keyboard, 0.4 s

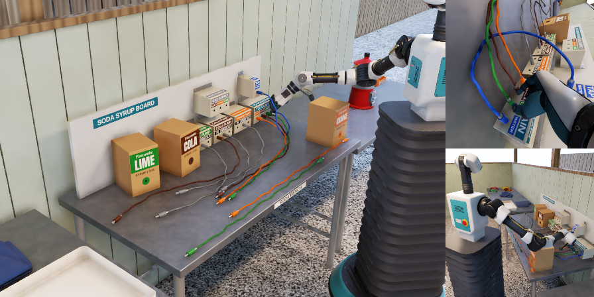R 280 965 2422, -42 78 46, -64 11 -76, 13, tips 15 28 124, 15 67 125, 7 44 74, -10 40 66, -21 39 59. Base. Camera 1053, 0 44 90, 100 -1 0

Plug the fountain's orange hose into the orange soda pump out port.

> d14 r64 s43 i10 q7 l6 x2
